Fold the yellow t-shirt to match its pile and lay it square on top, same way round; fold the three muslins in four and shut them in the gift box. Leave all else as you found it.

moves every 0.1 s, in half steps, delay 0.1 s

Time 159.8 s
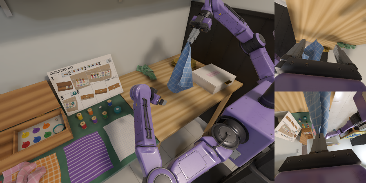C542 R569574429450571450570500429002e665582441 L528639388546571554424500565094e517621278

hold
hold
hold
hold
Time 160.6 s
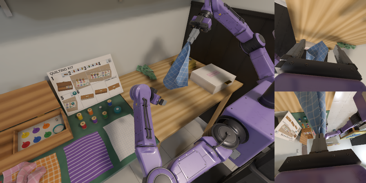C542 R569574429450571450570500429002e665582441 L528639388546571554424500564094e517621278

hold
hold
hold
hold
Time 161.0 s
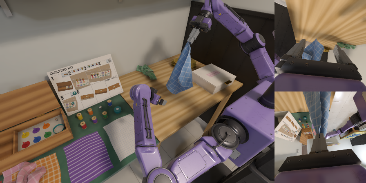C542 R569574429450571450570500429002e665582441 L528639388546571554424500564094e517621278

hold
hold
hold
hold
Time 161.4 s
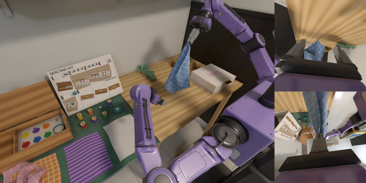C542 R569574429450571450570500429002e665582441 L528639388546571554424500564094e517621278

hold
hold
hold
hold
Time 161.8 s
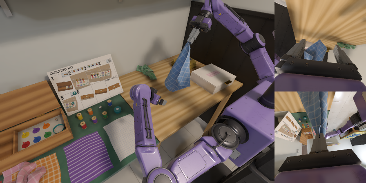C542 R569574429450571450570500429002e665582441 L528639388546571554424500564094e517621278

hold
hold
hold
hold
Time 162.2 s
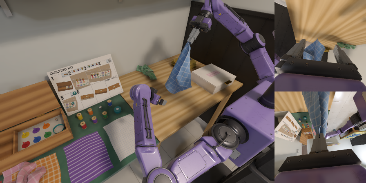C542 R569574429450571450570500429002e665582441 L528639388546571554424500564094e517621278

hold
hold
hold
hold
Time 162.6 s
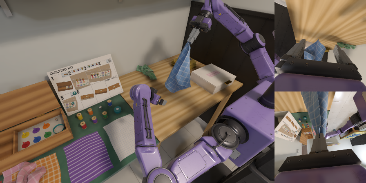C542 R569574429450571450570500429002e665582441 L528639388546571554424500564094e517621278

hold
hold
hold
hold
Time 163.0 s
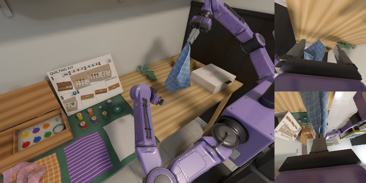C542 R569574429450571450570500429002e665582441 L528639388546571554424500564094e517621278

hold
hold
hold
hold
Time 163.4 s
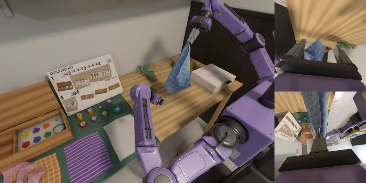C542 R569574429450571450570500429002e665582441 L528639388546571554424500564094e517621278

hold
hold
hold
Re507494505 L500502500e502490498
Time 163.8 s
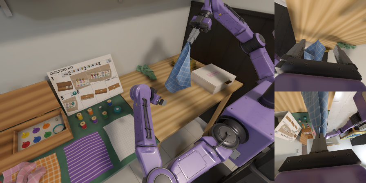C542 R569574429450571450570500429002e665582441 L528639388546571554424500564094e517621278

R500502500e511490511 Le504480496
Re516484514 Le503470494
Re518480518 Le505464491
Re518478518 Le505460491
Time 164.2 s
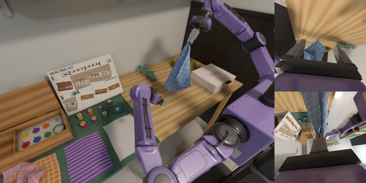C542 R569574429450571450570500429002e667580443 L528639388546571554424500565094e517617277

Re520474520 Le505454491
Re520472520 Le505450493
Re520470518 Le503448494
Re518470518 Le504448496
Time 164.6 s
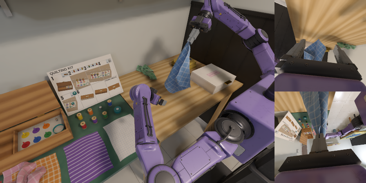C542 R569574429450571450570500429002e669577445 L528639388546571554424500565094e518612276

Re518472516 Le504448496
Re516472514 Le502450496
R502498500e513474513 Le502456498
Re511478509 L500498500e500462498
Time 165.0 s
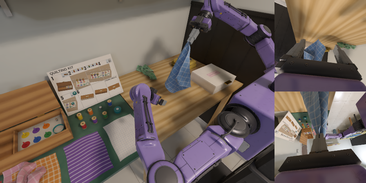C542 R569574429450571450570500429002e672572448 L528639388546571554424500565094e518604276

Re509482507 Le500470500
hold
hold
hold
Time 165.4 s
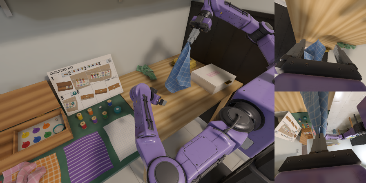C542 R570574429450571450570500429002e674569449 L528639388546571554424500565094e518599276

hold
hold
R508498501502488500500 L506498515503510492500
R517498504504476500500 L511498529508520485500
R525498505506466497500 L513500545512530479500
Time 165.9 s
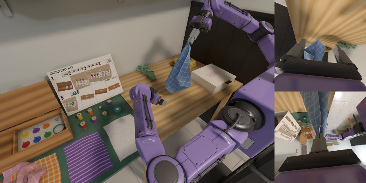C542 R570574429451571450572500430002e674569449 L529639389548570554425501566094e518598276

R527500507508462497500 L513500549514534476500
R529500507508462497500 L513500551513534474500
R529500507508462497500 L515498549513534474500
R529498507508462497500 L515498549513534474500
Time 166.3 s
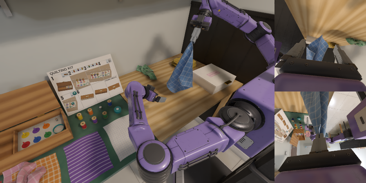C542 R574574430462574444584502446002e671569449 L531639396565559548438505579094e512598287

R529500507508460497500 L513498549513534474500
R529500509510460497500 L513500547513534474500
R529500509508460497500 L511500547513534474500
R529498509508462495500 L513500545513534474500
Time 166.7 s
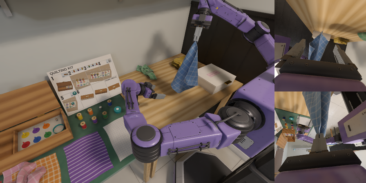C542 R579574431478577440595502468002e666567447 L533639405582544536457506590094e507599305

R531498509508462495500 L511498547513534474500
R529500509508462497500 L511498547513534474500
R529500511508460497500 L511498547513534474500
R529500511508460497500 L511500545513534474500
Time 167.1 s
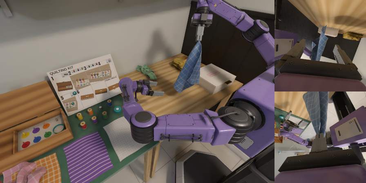C542 R584574433491580440599502488002e662565445 L535639412593529522476504597094e506603322

R529500509508462497500 L510500541514532476500
R521500506506474497500 L507500529510524483500
R512498503 L504500518
R506498501502494500500
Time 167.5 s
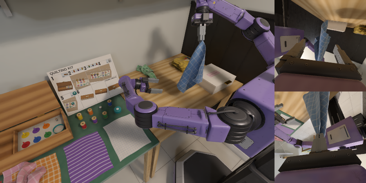C542 R587574434502582442600500504002e660563443 L536639417598518509490500600094e509606334

hold
hold
hold
hold
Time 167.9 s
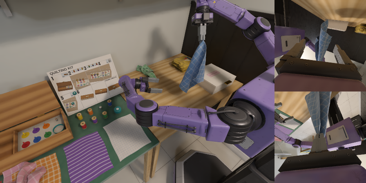C542 R588573434503582443600500505002e660562442 L536639418598518508491500600094e510607337

hold
hold
hold
hold
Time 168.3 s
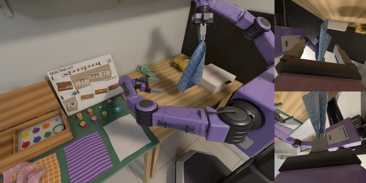C542 R588573434503582443600500505002e660562442 L536639418598518508491500600094e510607337

hold
hold
hold
hold
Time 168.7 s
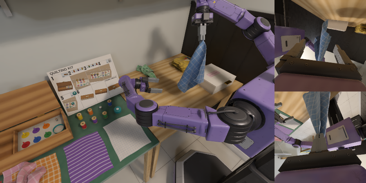C542 R588573434503582443600500505002e660562442 L536639418598518508491500600094e510607337

hold
hold
hold
hold
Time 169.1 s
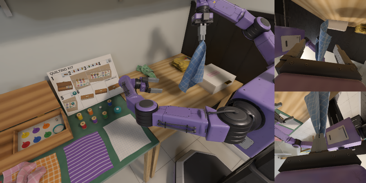C542 R588573434503582443600500505002e660562442 L536639418598518509491500600094e510607337

hold
hold
hold
hold
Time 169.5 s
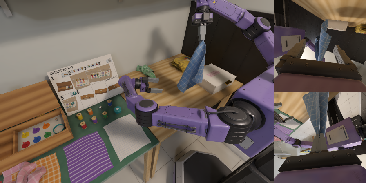C542 R588573434503582443600500505002e660562442 L536639418598518509491500600094e510607337

hold
hold
hold
hold
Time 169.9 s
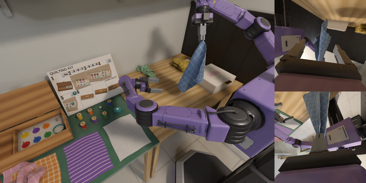C542 R588573434503582443600500505002e660562442 L536639418598518509491500600094e510607337

hold
hold
hold
hold
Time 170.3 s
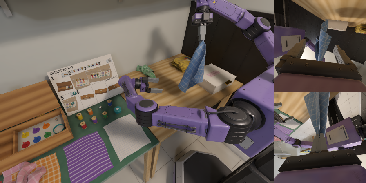C542 R588573434503582443600500505002e660562442 L536639418598518509491500600094e510607337

hold
hold
hold
hold
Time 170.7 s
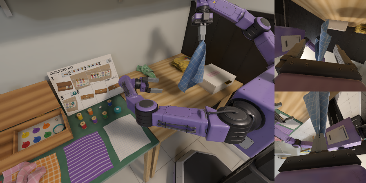C542 R588573434503582443600500505002e660562442 L536639418598518509491500600094e510607337

hold
hold
hold
hold
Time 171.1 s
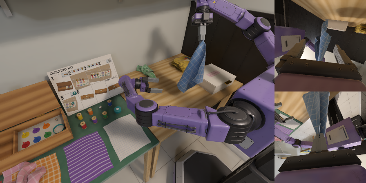C542 R588573434503582443600500505002e660562442 L536639418598518508491500600094e510607337

hold
hold
hold
hold
hold
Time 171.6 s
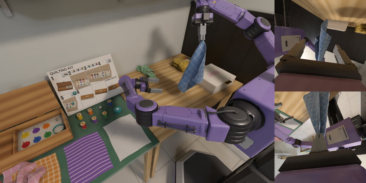C542 R588573434503582443600500505002e660562442 L536639418598518509491500600094e510607337

hold
hold
hold
hold
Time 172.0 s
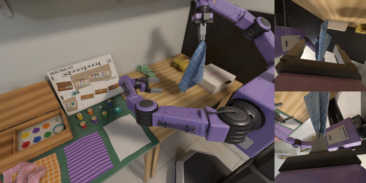C542 R588573434503582443600500505002e660562442 L536639418598518509491500600094e510607337

hold
hold
hold
hold
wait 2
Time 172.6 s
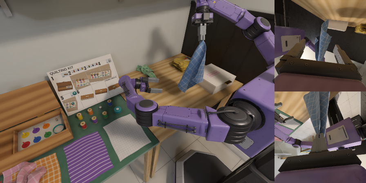C542 R588573434503582443600500505002e660562442 L536639418598518509491500600094e510607337

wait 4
L524482497500498498494
L546464493500496496500
L565450491501494494500
L567448489501494494494
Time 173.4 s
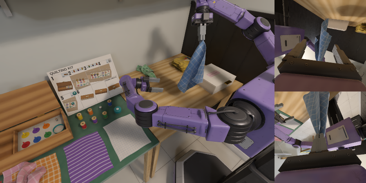C542 R588573434503582443600500505002e660562442 L540636417598516510490500600088e508606333

L550460493
L528478495500498498494
hold
L502498500500500498494
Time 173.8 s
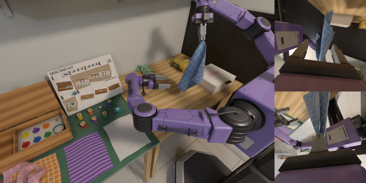C542 R588573434503582443600500505002e660562442 L547630416598514512488500599076e507604329

hold
L500498500500500500494
hold
L502500500500500500494
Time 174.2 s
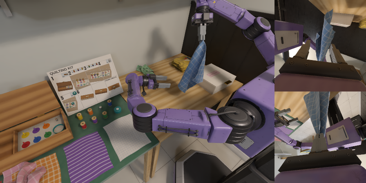C542 R588573434503582443600500505002e660562442 L547630416598514512488500599064e507604329

hold
L500500500500500500494
L500500500
L500500500500500500494
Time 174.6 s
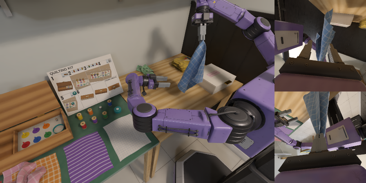C542 R588573434503582443600500505002e660562442 L547630416598514512488500599052e507604329

hold
L500500500500500500496
hold
L504498500
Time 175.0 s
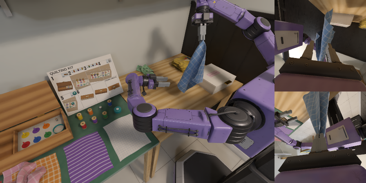C542 R588573434503582443600500505002e660562442 L547630416598514512488500599042e507604329

L518498496
L535498492500500498500
L547498491
L553498492502500496497
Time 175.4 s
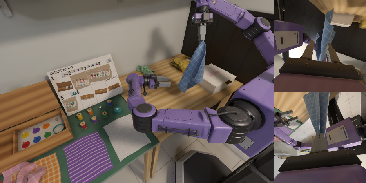C542 R588573434503582443600500505002e660562442 L549630416598514512488500599042e507604328

L556498494
L556498496502500496500
L558498496
L558498498500500496500e501512494
